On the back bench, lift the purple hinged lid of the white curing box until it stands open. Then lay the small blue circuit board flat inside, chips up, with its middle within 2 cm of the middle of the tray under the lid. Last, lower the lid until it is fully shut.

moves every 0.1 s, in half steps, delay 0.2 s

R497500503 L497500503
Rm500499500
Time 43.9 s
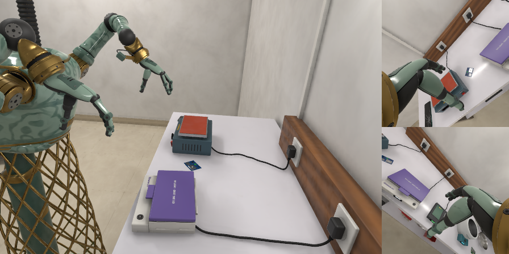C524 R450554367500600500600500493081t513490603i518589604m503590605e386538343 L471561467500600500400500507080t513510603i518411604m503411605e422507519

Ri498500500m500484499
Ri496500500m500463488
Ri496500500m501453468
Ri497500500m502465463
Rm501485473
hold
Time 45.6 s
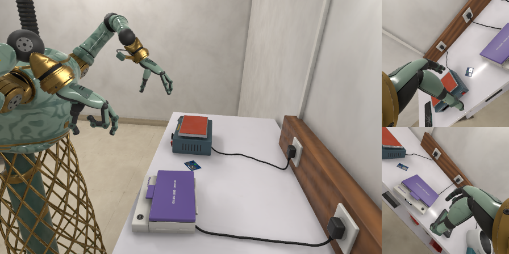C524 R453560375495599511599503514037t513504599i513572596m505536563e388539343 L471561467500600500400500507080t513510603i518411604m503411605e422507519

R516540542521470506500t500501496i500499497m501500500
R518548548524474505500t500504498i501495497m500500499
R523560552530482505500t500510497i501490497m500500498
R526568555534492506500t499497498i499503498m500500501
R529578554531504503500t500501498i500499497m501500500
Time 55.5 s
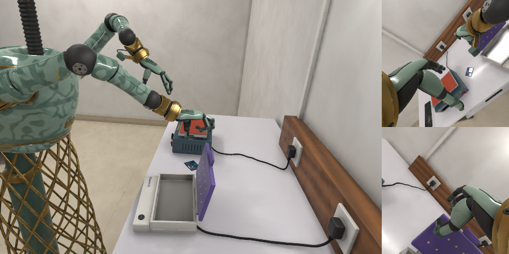C524 R512587436542591505590458511032t512509591i513570592m505536563e437527404 L471561468500600500400500507080t513510603i518411604m503411605e421507519

R475582555502488488500
R484592532502488488500
R488584515502490490500
R492566503500492494500
R494536498
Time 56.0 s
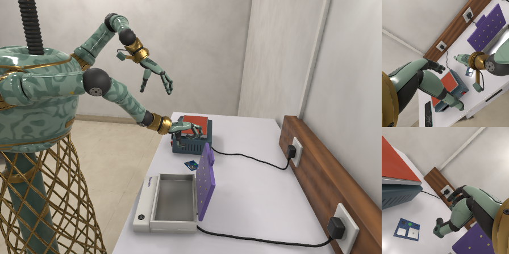C524 R506608453550586511584449519032t512509591i513570592m505536563e440547411 L471561468500600500400500507080t513510603i518411604m503411605e421507518

R495510496501498498500
hold
hold
hold
hold
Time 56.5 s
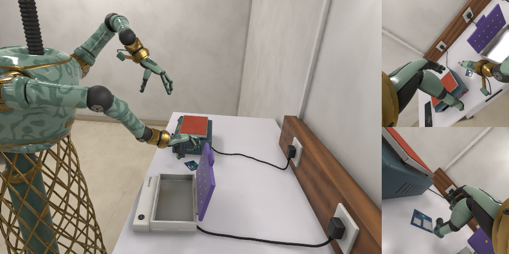C524 R506615454552585513582447521032t512509591i513570592m505536563e439552411 L471561468500600500400500507080t513510603i518411604m503411605e421507519

hold
R500496496
hold
R498498495
hold
hold
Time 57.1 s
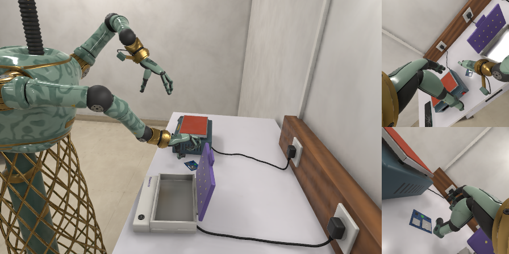C524 R507614453552585513582447521032t512509591i513570592m505536563e440552411 L471561468500600500400500507080t513510603i518411604m503411605e421507518

Rt501500500
Rt514506503i500507502m500500506
Rt535524501i502524504m499512529
Rt544542491i504537499m498550542
Rt533555477i507537490m499586518
Rt505556471i507524488m500576496
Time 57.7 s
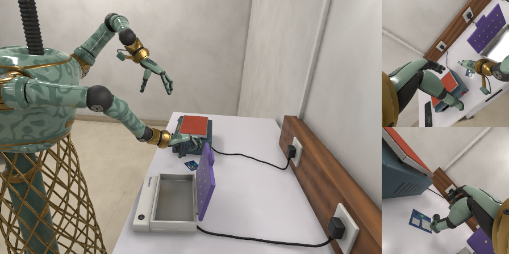C524 R507614453552585513582447521030t537521595i513586596m504540583e440552411 L471561468500600500400500507080t513510603i518411604m503411605e421507518

Rt489541477i506511492
Rt486522487
Rt491504499i498491509m500494504
Rt494488509i493466521m499461515
Rt489475512i493439522m500424498
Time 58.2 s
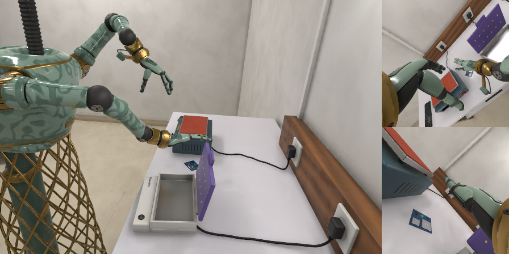C524 R507614453552585513582447521023t551585562i522617585m504624591e440552411 L471561468500600500400500507080t513510603i518411604m503411605e421507518

Rt481465506i496437510m501427470
Rt475465497i499458501m502455458
Rt481476495i500482498
Rt489487497i500496499
Rt495495498i500497499m501499496
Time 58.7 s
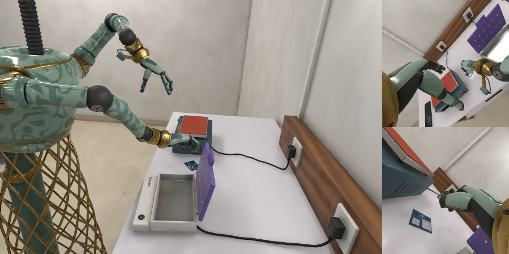C524 R507614453552585513582447521000t527547571i514545606m505538569e440552411 L471561468500600500400500507080t513510603i518411604m503411605e421507518

R496504499t498498499i501495499
R494524498m500500499
R495544496t499499499i500498500
R497548497t499499499
R495542496t499499499
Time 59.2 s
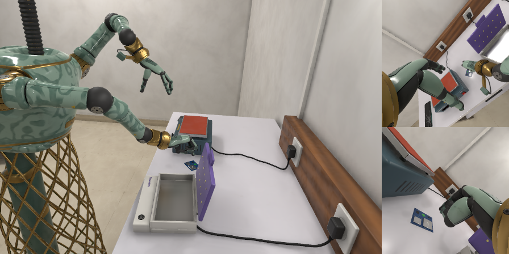C524 R506618453552585513582447521000t519538568i515541605m505536562e439557412 L471561468500600500400500507080t513510603i518411604m503411605e421507518

R495530496
R491518496
R469508491
R448502485i500501500
R439500481i501497499e511480472
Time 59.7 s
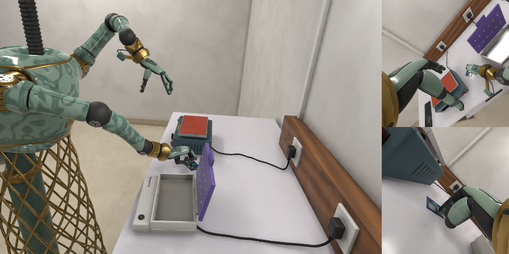C524 R505627453552584513582446521000t518537567i514542605m505536562e437563412 L471561468500600500400500507080t513510603i518411604m503411605e421507518

R441500482e507486471
R444500483i500496499e504486482
R452494486499500502500i500496499e505486487
R471472493498498506500e508470486
R492454499496496509500e508446486
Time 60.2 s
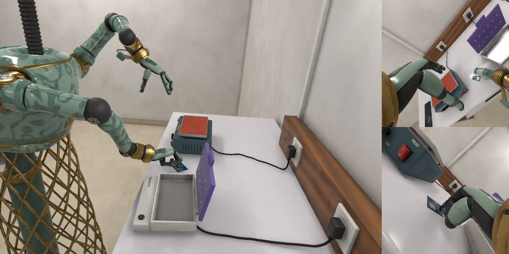C524 R491627449552584513582447521000t518537567i514542605m505536562e439558406 L471561468500600500400500507080t513510603i518411604m503411605e421507518

R502460501494490517500i500501500e505442491
R501474503491486524500
R501482503492488522500
R499486502494492517500
Ri500501501
